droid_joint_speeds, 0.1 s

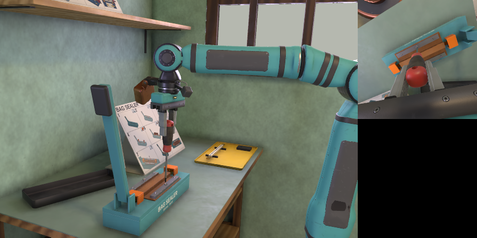R joints -30 -12 102 0 90 29, 465 238 1053, 0 1 -100, -3 100 1, 31. Camera -184 1004 1305, 61 -77 -21, -78 -63 3

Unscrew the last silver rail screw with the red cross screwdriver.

[0.01, 0.00, 0.00, 0.01, -0.01, 2.02, 0.80]
